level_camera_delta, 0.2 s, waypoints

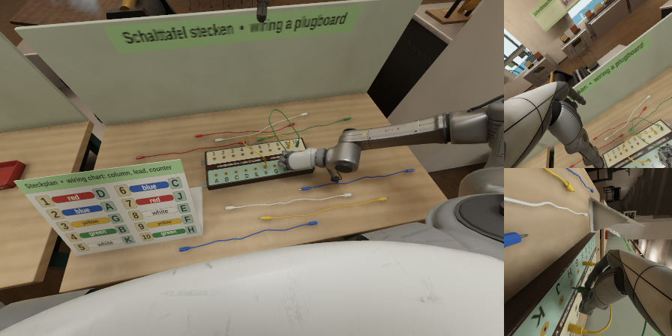R 132 627 422, -29 64 71, -94 -5 -34, 0, tips 18 39 123, 20 60 124, 7 48 68, -11 47 60. L 12 136 440, 0 100 0, 18 0 -98, 73, tips 9 10 133, 16 -112 134, 6 -47 80, -11 -44 71. Base. Head -10 59. Camera 1497, 0 86 51, 100 0 0

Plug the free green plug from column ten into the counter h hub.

R496499495t505522490i503480487m500500500r500500500 L500500500500500500501t500500500i500500501m500499500r500500500 B500500500
